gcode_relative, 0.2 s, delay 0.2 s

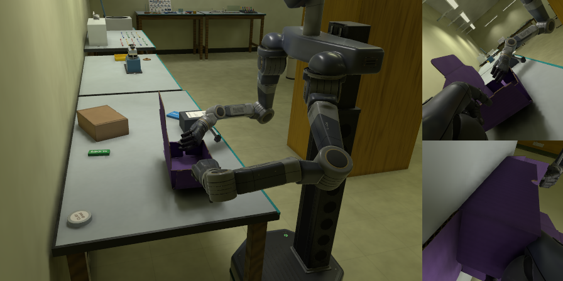R 501 -98 50, 91 0 -41, 1 100 1, 0, tips 18 37 106, 19 50 108, 7 45 63, -10 43 56, -22 42 51. L 460 287 108, 0 -51 -86, 0 86 -51, 57, tips 15 3 125, 15 -95 126, 6 -44 74, -10 -41 66, -21 -39 59. Base. Camera 677 1198 677, -22 -89 -41, -97 23 2

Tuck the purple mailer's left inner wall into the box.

T2 G91 G1 X-0.1 Y-5.4 Z-5.6 A1.0 B-0.2 C0.0 S45.2
T2 M100 (thumb) 0.0 3.3 -0.6
T2 M100 (index) 0.0 -1.0 0.3
T2 M100 (middle) -0.5 -0.3 0.9
T2 M100 (ring) 0.0 0.0 1.2
